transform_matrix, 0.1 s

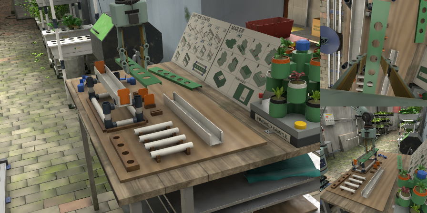R 845 63 208, 2 0 -100, 100 3 2, 57. Base. Camera 476 -1287 628, 29 87 -39, 93 -35 -7
matrix: -0.026 0.999 0.023 0.845 1.000 0.026 -0.003 0.063 -0.004 0.023 -1.000 0.208; gripper: 0.057
base: 0.000 0.000 0.000

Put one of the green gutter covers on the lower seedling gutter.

matrix: -0.005 1.000 -0.003 0.800 1.000 0.005 0.000 0.095 0.000 -0.003 -1.000 0.217; gripper: 0.050
